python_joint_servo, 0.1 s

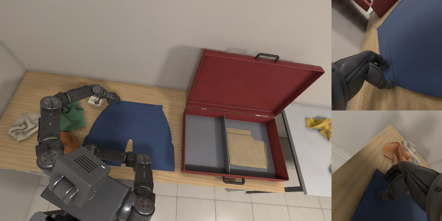R joints 43 -14 -99 95 41 -61 6, 153 266 793, 0 0 -100, -25 97 0, 42, tips 13 12 104, 18 66 105, 3 66 105, -10 67 102, -23 69 92. L joints 76 52 -106 66 132 -39 -67, 576 315 794, 0 0 -100, -57 82 0, 42, tips 13 -12 105, 18 -66 105, 3 -66 105, -10 -67 102, -23 -69 92. Torso joints 705. Base. Camera 122 -191 1965, 45 10 -89, 44 -89 12
right.servo_j([0.756, -0.245, -1.720, 1.667, 0.723, -1.066, 0.108])
right.gripper.move(0.042)
right.move_thumb(0.013, 0.012, 0.104)
right.move_index(0.018, 0.066, 0.105)
right.move_middle(0.003, 0.066, 0.105)
right.move_ring(-0.010, 0.067, 0.102)
right.move_little(-0.023, 0.069, 0.092)
left.servo_j([1.327, 0.915, -1.841, 1.158, 2.295, -0.682, -1.167])
left.gripper.move(0.042)
left.move_thumb(0.013, -0.012, 0.105)
left.move_index(0.018, -0.066, 0.105)
left.move_middle(0.003, -0.066, 0.105)
left.move_ring(-0.010, -0.067, 0.102)
left.move_little(-0.023, -0.069, 0.092)
torso.move(0.705)
base.move(0.000, 0.000, 0.000)

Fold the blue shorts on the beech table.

right.servo_j([0.748, -0.242, -1.717, 1.663, 0.720, -1.064, 0.100])
right.move_thumb(0.013, 0.012, 0.105)
right.move_index(0.018, 0.067, 0.105)
left.servo_j([1.323, 0.911, -1.841, 1.151, 2.297, -0.683, -1.170])
left.move_thumb(0.012, -0.012, 0.105)
left.move_index(0.018, -0.067, 0.106)
left.move_little(-0.023, -0.068, 0.092)
base.move(0.000, 0.000, 0.001)
